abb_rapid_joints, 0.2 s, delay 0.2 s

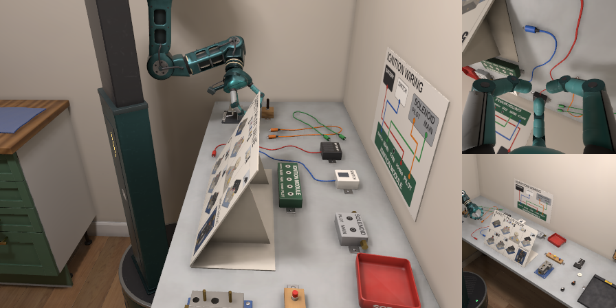R joints 19 -14 120 -60 -111 -61, 243 -216 980, 10 -50 -86, 86 48 -18, 26, tips 0 -22 137, 19 11 136, -19 11 136. Torso joints 835. Base. Camera -348 -1201 1490, 40 77 -50, 88 -48 -3
MoveAbsJ [18.5,-14.3,119.7,-60.1,-111.5,-60.5], vmax, fine, tool0;
g_MoveTo 26.4;
Set_thumb [0.0,-21.7,136.6];
Set_index [18.5,10.7,136.4];
Set_middle [-18.5,10.7,136.4];
Set_torso [835.4];
Set_base [0.0,0.0,0.0];

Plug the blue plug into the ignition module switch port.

MoveAbsJ [15.6,-13.3,107.8,-70.3,-109.6,-76.0], vmax, fine, tool0;
Set_thumb [0.0,-21.1,135.7];
Set_index [18.3,10.6,135.7];
Set_middle [-18.3,10.6,135.7];
